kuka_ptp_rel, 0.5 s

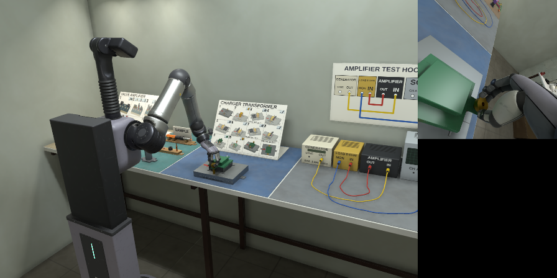R joints 137 3 6 112 -51 -56 153, 414 -232 84, -1 0 -100, -32 -95 0, 15, tips 4 25 103, 21 51 104, 5 54 105, -9 35 48. Torso joints 752. Base. Camera -867 -1020 766, 79 50 -35, 51 -86 -6

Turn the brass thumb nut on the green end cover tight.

PTP_REL {A1 -0.62, A2 0.39, A3 -0.05, A4 -1.42, A5 1.86, A6 -1.31, A7 0.46}
GRIP(1.8)
SET_thumb({thumb_x -11.1, thumb_y -23.3, thumb_z 9.5})
SET_index({index_x 2.5, index_y 7.3, index_z 2.5})
SET_middle({middle_x 1.2, middle_y 10.8, middle_z 5.0})
SET_ring({ring_x 0.0, ring_y -0.4, ring_z -0.8})
